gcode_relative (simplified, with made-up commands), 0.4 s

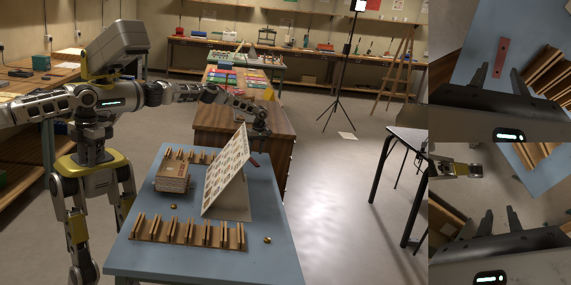R 310 -191 252, -1 0 -100, 96 27 0, 30. L 226 751 62, 0 0 -100, -43 -90 0, 48. Base. Camera 1311 -656 742, -66 67 -35, 68 72 10

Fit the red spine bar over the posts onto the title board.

T2 G91 G1 X-0.5 Y0.2 Z-8.4
